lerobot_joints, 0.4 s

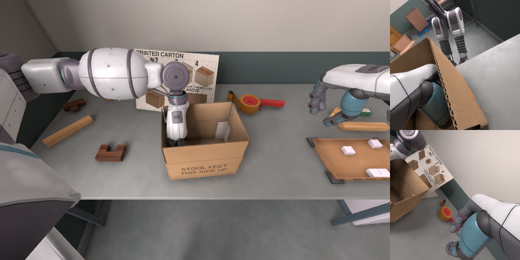R joints 124 57 -90 130 65 -57 31, 632 -87 1117, 25 -4 -97, 65 74 14, 22, tips 21 28 153, 30 69 154, 6 71 154. L joints 90 70 -76 124 102 -86 -90, 478 295 900, 17 14 -98, 76 62 22, 0, tips 23 -30 154, 29 -49 140, 7 -51 136. Torso joints 454. Base. Head 31 50. Camera 195 40 1407, 55 33 -77, 52 -86 0
{"right_j1.pos": 124.1, "right_j2.pos": 56.7, "right_j3.pos": -90.3, "right_j4.pos": 130.2, "right_j5.pos": 65.4, "right_j6.pos": -57.2, "right_j7.pos": 30.9, "right_grip.pos": 19, "right_thumb_x.pos": 21.4, "right_thumb_y.pos": 27.6, "right_thumb_z.pos": 153.2, "right_index_x.pos": 29.7, "right_index_y.pos": 69.4, "right_index_z.pos": 154.5, "right_middle_x.pos": 6.2, "right_middle_y.pos": 71.0, "right_middle_z.pos": 153.9, "left_j1.pos": 90.2, "left_j2.pos": 70.0, "left_j3.pos": -76.3, "left_j4.pos": 123.6, "left_j5.pos": 101.6, "left_j6.pos": -85.6, "left_j7.pos": -89.5, "left_grip.pos": 0, "left_thumb_x.pos": 22.7, "left_thumb_y.pos": -29.5, "left_thumb_z.pos": 154.4, "left_index_x.pos": 29.2, "left_index_y.pos": -48.5, "left_index_z.pos": 139.8, "left_middle_x.pos": 7.1, "left_middle_y.pos": -51.2, "left_middle_z.pos": 135.8, "t1.pos": 454.3, "forward.pos": 0.0, "left.pos": 0.0, "turn_left.pos": 0.0, "pan.pos": 31.2, "tilt.pos": 50.1}

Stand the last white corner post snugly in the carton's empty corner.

{"right_j1.pos": 124.1, "right_j2.pos": 56.7, "right_j3.pos": -90.4, "right_j4.pos": 130.1, "right_j5.pos": 65.4, "right_j6.pos": -57.2, "right_j7.pos": 30.8, "right_grip.pos": 19, "right_thumb_x.pos": 21.8, "right_thumb_y.pos": 28.2, "right_thumb_z.pos": 153.2, "right_index_x.pos": 29.7, "right_index_y.pos": 68.9, "right_index_z.pos": 154.3, "right_middle_x.pos": 6.2, "right_middle_y.pos": 70.6, "right_middle_z.pos": 153.3, "left_j1.pos": 90.2, "left_j2.pos": 70.0, "left_j3.pos": -76.3, "left_j4.pos": 123.6, "left_j5.pos": 101.5, "left_j6.pos": -85.5, "left_j7.pos": -89.6, "left_grip.pos": 12, "left_thumb_x.pos": 20.5, "left_thumb_y.pos": -20.5, "left_thumb_z.pos": 154.4, "left_index_x.pos": 31.3, "left_index_y.pos": -54.8, "left_index_z.pos": 144.1, "left_middle_x.pos": 7.1, "left_middle_y.pos": -57.3, "left_middle_z.pos": 140.9, "t1.pos": 454.3, "forward.pos": 0.1, "left.pos": 0.0, "turn_left.pos": 0.0, "pan.pos": 31.2, "tilt.pos": 50.1}
